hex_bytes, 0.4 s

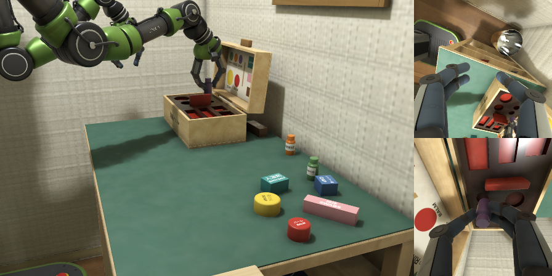R 4 256 1224, 2 98 18, -94 8 -33, 18, tips 0 -18 145, 12 17 146, -12 16 146. L -278 205 1339, 1 100 0, 80 0 60, 45, tips 0 32 145, 12 -31 146, -12 -31 146. Base. Camera 397, 0 34 94, 100 0 0

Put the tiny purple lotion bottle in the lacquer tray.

81C7F089D800800800FA7800800800800800800800800800800800800800800800A41800800800800800800800800800800800800
